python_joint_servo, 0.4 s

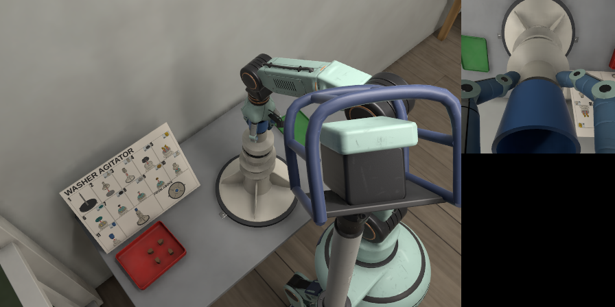R joints -2 2 112 0 59 -57, 392 10 387, 1 0 -100, 52 86 0, 48, tips 0 -32 145, 27 16 146, -28 17 146. Torso joints 286. Base. Camera -125 540 1463, 41 -33 -85, -69 -73 -5
arm.servo_j([-0.028, 0.030, 1.952, -0.006, 1.025, -0.997])
arm.gripper.move(0.048)
arm.move_thumb(0.000, -0.032, 0.145)
arm.move_index(0.027, 0.016, 0.146)
arm.move_middle(-0.028, 0.017, 0.146)
torso.move(0.286)
base.move(0.000, 0.000, 0.000)

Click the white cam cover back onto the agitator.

arm.servo_j([-0.029, 0.038, 1.954, -0.007, 1.015, -0.995])
arm.gripper.move(0.034)
arm.move_thumb(0.000, -0.003, 0.132)
arm.move_index(-0.008, -0.005, 0.124)
arm.move_middle(0.008, -0.005, 0.123)
